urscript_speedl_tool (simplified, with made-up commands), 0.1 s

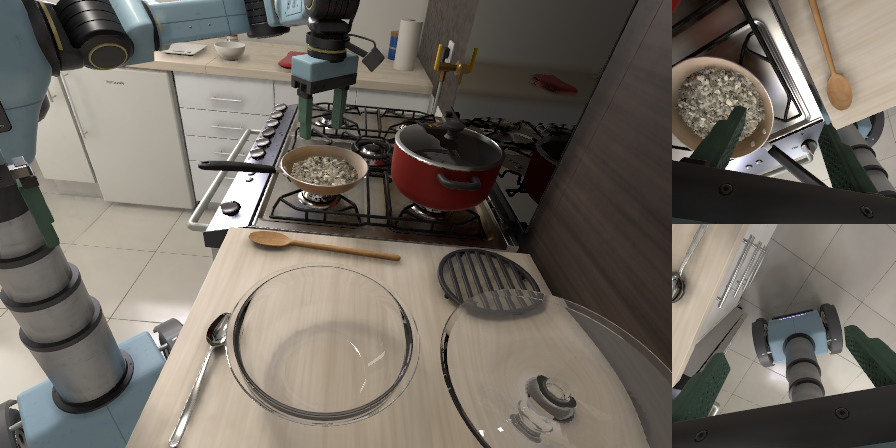R -330 263 268, 0 100 0, -74 0 -67, 110. L -7 259 648, -2 100 1, -69 0 -73, 70. Camera 1383, 4 59 80, 100 -7 0

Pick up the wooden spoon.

right: speedl(in_tool([-0.077, 0.152, -0.006, 0.00, 0.00, 0.00]), a=5)
right: rq_move(0)
left: speedl(in_tool([0.151, 0.018, 0.157, -0.02, -0.11, -0.55]), a=5)
left: rq_move(138)
